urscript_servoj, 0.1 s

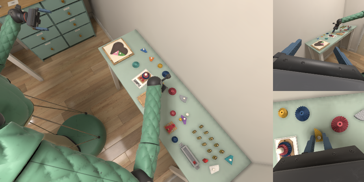R joints 12 54 -33 101 30 -59 46, 726 -477 33, 49 -9 -87, -17 -99 0, 27. L joints -13 22 23 117 105 -73 91, 570 369 268, 49 -87 -7, -83 -43 -37, 110. Torso joints 901. Base. Camera 288 -581 936, 30 23 -92, 59 -81 -1
servoj([0.2166, 0.9377, -0.5806, 1.7618, 0.5275, -1.0365, 0.7946]) # right
rq_move(193) # right
servoj([-0.2194, 0.3791, 0.3987, 2.0405, 1.8413, -1.2778, 1.5948]) # left
rq_move(0) # left
set_torso([0.901])
set_base([0.000, 0.000, 0.0000])

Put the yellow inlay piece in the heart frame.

servoj([0.2139, 0.9283, -0.5838, 1.7478, 0.5184, -1.0255, 0.7926]) # right
set_base([0.000, 0.000, -0.0002])
